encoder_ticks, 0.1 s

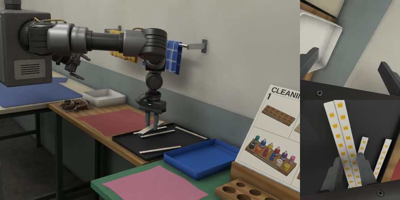R joints 93 42 -116 98 -65 -2 123, 515 -337 68, 1 0 -100, -37 93 0, 27. L joints 93 61 -121 131 -20 -70 46, 553 347 197, 86 10 -50, 46 23 85, 110. Torso joints 745. Base. Camera -409 -1453 598, 61 75 -27, 78 -62 5
3101,2529,727,3160,1304,2030,3450,27,3107,2744,675,3544,1818,1252,2574,110,745,0,0,2048

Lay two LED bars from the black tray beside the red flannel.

3105,2500,729,3184,1301,2024,3398,22,3107,2745,676,3544,1820,1253,2572,110,745,0,0,2048
